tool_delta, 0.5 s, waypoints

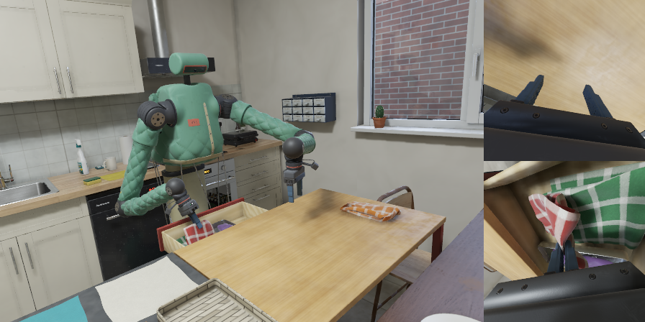R -247 592 1296, 45 88 -18, -56 43 71, 5. L 189 456 1222, 0 100 0, -55 0 -84, 77. Base. Camera 707, -2 23 97, 100 8 0

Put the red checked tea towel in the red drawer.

R504539515465499508497 L500500500 B500500500
